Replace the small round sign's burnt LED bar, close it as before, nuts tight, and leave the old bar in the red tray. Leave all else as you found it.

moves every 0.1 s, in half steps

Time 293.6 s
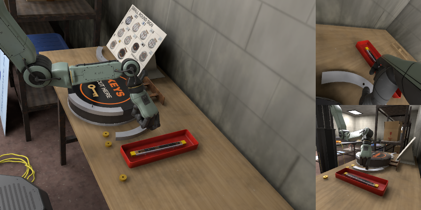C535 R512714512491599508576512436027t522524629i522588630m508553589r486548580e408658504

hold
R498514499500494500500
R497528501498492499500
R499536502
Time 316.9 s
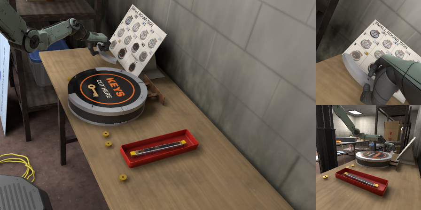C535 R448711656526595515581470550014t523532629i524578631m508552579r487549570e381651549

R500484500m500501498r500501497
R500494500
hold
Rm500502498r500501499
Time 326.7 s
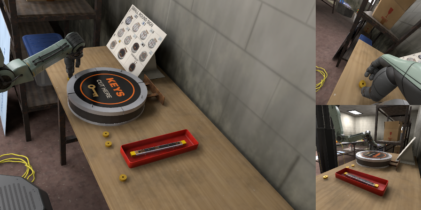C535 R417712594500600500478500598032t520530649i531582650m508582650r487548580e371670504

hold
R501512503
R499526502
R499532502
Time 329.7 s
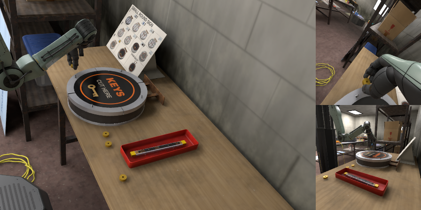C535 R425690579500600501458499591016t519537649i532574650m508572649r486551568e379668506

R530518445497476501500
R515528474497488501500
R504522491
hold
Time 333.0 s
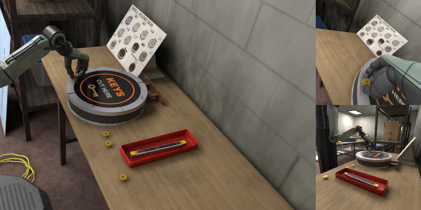C535 R428699571500600500563500578016t519537649i532573650m508572650r486552568e355670488

Rt500501500i500499500m500499500
Rt500499500i500501500m500501500
Rt500499500
R499502502t500499500m500501500
Rt500499500i500501500m500501500
Rt500496500i500504500m500505500
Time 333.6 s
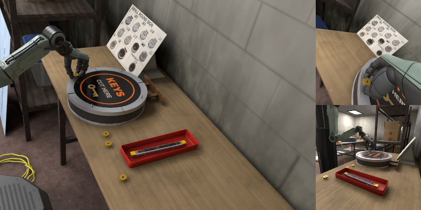C535 R428699571500600500563500578020t519536649i532575650m508574650r486552568e355670488

Rt501494500i499508500m500509500r500498505
Ri499506500r500497508
Ri499503500m500503500r500497508
Rr500499506
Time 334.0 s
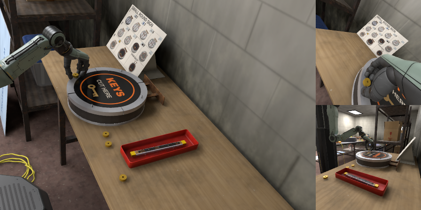C535 R428699571500600500563500578034t519530649i531583650m508583650r487549575e355670488

hold
Ri500499500r500500502
hold
R499500509r500500501
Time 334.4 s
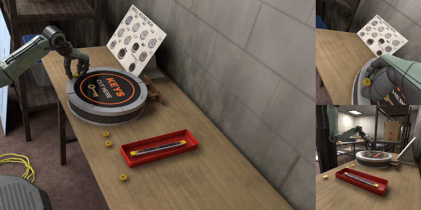C535 R428699572500600500563500578033t520530649i531582650m508582650r487549579e355670488

R498502532
R501504549
R514502551t500501500
R529500536t499504500
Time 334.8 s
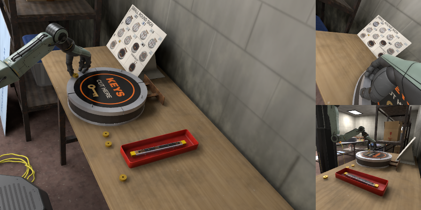C535 R429699581500600500563500578036t521527649i531582650m508582650r487549579e360671492

R543498515t498505499
R553498490500500500500t497504499
R555500465t496502499
R533500455t496499500
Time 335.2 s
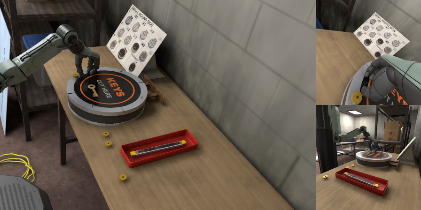C535 R440699578500600500563500578031t519532648i531582650m508582650r487549579e365670497

R488500461t499498500
R455500474
R447500489t501498501
R453500505
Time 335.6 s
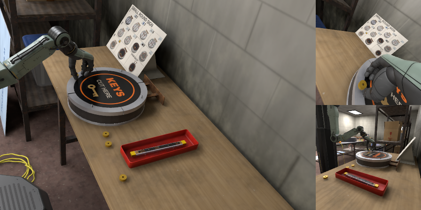C535 R432699573500600500563500578034t514529649i531582650m508582650r487549579e359671491

R463500526t506500501
R482502541t507503500
R506500548t506505499
R528500538t504507499
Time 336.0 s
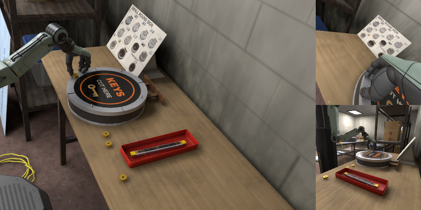C535 R429699581500600500563500578035t522528649i531582650m508582650r487549579e360671492

R545498516t501506499
R552498491t499504499
R553500468t497502499
R532500456t496499500
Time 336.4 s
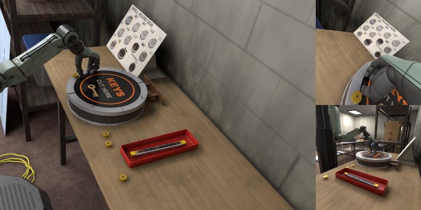C535 R439699579500600500563500578029t522533648i531582650m508582650r487549579e365671497

R489500463t497497501
R455500477
R446500488
R451500505
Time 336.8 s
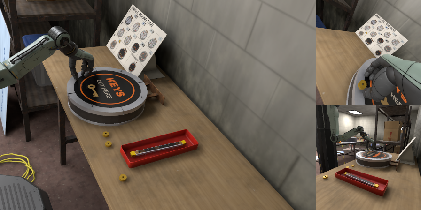C535 R432699573500600500563500578033t514530649i531582650m508582650r487549579e358671491

R463500526t506499500
R482500541t507502500
R506500548t506505499
R528500541t504507499
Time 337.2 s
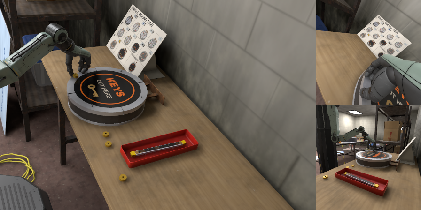C535 R429699581500600500563500578035t522528649i531582650m508582650r487549579e360671492

R545498519t501507499
R552498491t499504499
R551500467t498501500
R531500458t497499500
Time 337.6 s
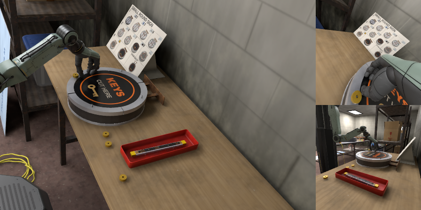C535 R440699578500600500563500578030t522533648i531582650m508582650r487549579e365671497

R489500463t497498501
R451498472t498498501
R435498478t499498500
R442498485
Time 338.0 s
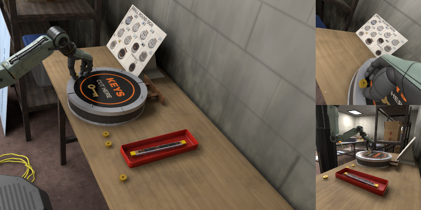C535 R430699572500600500563500578033t517530649i531582650m508582650r487549579e357671490

R470500494t504499500
hold
hold
R502500501
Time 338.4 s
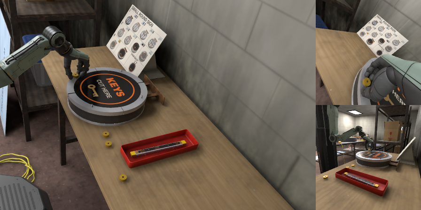C535 R428699571500600500563500578033t520530649i531582650m508582650r487549579e355670488

R499500512
R497500534
R503500550
R516500552t500501500
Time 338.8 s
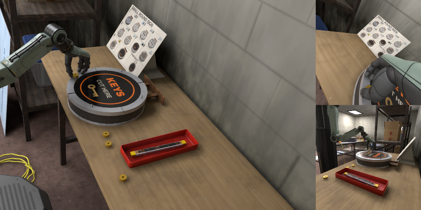C535 R428699579500600500563501578037t521526649i531582650m508582650r487549579e359671491

R530500537502500501500
R543498515t498506499
R553498490t497504499
R554500466t496502500
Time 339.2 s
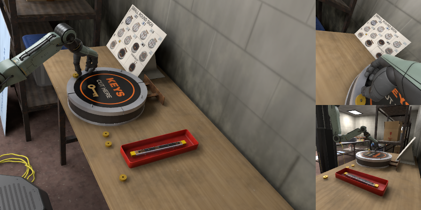C535 R438699581499600500563500578031t520532648i531582650m508582650r487549579e365670497

R532500456t498499500
R487500462t500498500
R455500474
R447500489
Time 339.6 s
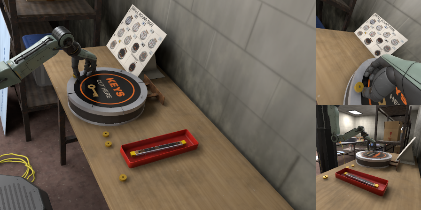C535 R435699573500600500563500578031t516532648i531582650m508582650r487549579e361671493

R453500505
R463500526t506499501
R479500542t508502501
R505500549t508506500
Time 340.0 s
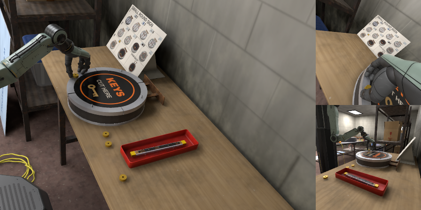C535 R428699578500600500563500578039t520524650i531582650m508582650r487549579e359671491

R528500541t505509499
R545498519t501509499
R552498491
R551498467t497500500
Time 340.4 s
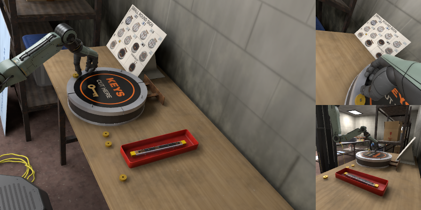C535 R437699581499600500563501578030t523533649i531582650m508582650r487549579e365671497

R530500460t497497500
R487500465t497497500
R456500475
R446500488
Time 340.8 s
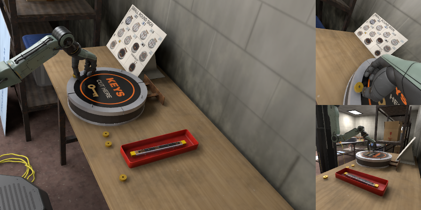C535 R436699574499600500563500578032t518531648i531582650m508582650r487549579e361671493

R451500505
R461500526t506499501
R481500543t508503500
R507500551t507506500
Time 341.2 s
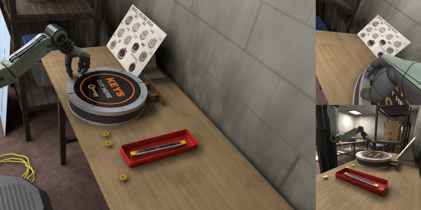C535 R428699579500600500563500578038t521524649i531582650m508582650r487549579e359671491

R529500539t504508499
R545500516t501507499
R552498491t499503499
R550498469t497500500
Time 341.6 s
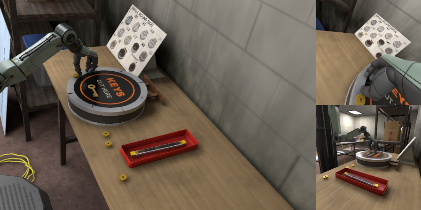C535 R437699581499600500563501578030t523533648i531582650m508582650r487549579e365671497

R530500460t497498500
R489500463
R456500475t499498500
R447498489
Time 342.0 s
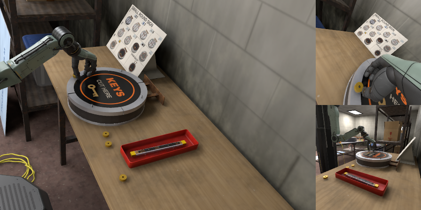C535 R435699573500600500563500578031t516532648i531582650m508582650r487549579e361671493

R451500505
R461500526t506499501
R481500543t508503501
R505500549t507506500
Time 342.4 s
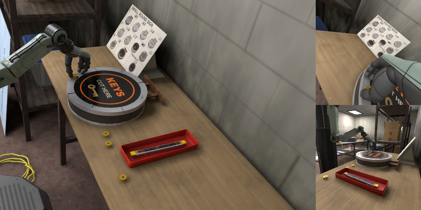C535 R428699579500600500563500578039t521524650i531582650m508582650r487549579e359671491

R529500539t504508499
R547500517t500507499
R552498491t498503499
R550498469t497500500
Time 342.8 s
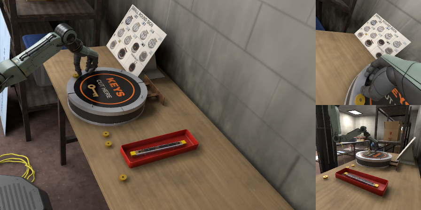C535 R437699581499600500563501578030t522532649i531582650m508582650r487549579e365671497

R530500460t497498500
R486500464
R451500472
R435500478t500499500
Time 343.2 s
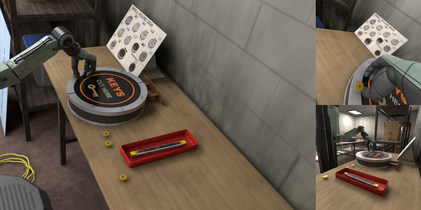C535 R436699573499600500563500578032t518531648i531582650m508582650r487549579e360671493

R444500486
R469500496t505499501
Rt502500500
Rt500501500
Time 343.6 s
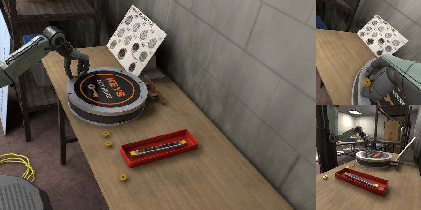C535 R428699572500600500563500578033t520530649i531582650m508582650r487549579e355670488

Rt499500500
R499500509
R498500532
R502500547
